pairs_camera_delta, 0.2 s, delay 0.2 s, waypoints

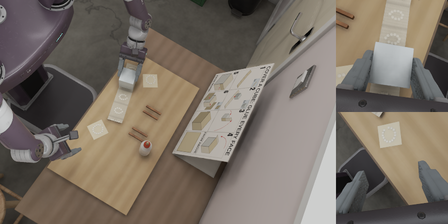R -332 92 982, 16 -3 99, 50 86 -6, 80. L -158 -147 1156, -27 82 50, -96 -28 -5, 59. Base. Camera 1136, 16 -32 -93

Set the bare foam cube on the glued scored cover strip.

R: position x=+0 y=+0 z=+0 rotation rx=-0.2 ry=+0.0 rz=-0.7 | L: position x=-2 y=+5 z=+3 rotation rx=-0.1 ry=-0.5 rz=+0.0 grip=-1 | base forward=+1 left=-1 turn_left=+0.1
